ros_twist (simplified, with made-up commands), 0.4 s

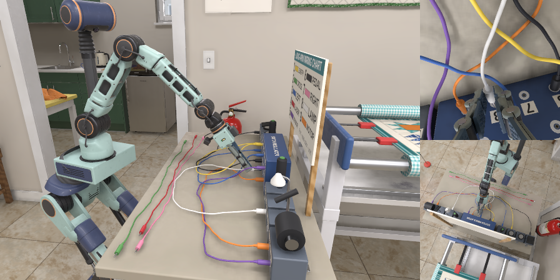R 657 144 65, 57 16 -80, -26 97 0, 14. Base. Camera 918 -838 548, -37 86 -35, 92 39 0

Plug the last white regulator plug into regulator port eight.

twist: {linear: {x: 0.021, y: 0.007, z: -0.022}, angular: {x: 0.00, y: 0.00, z: 0.00}}
gripper: {position: 0.000}
cmd_vel: {linear: {x: 0.000, y: 0.000}, angular: {z: 0.000}}
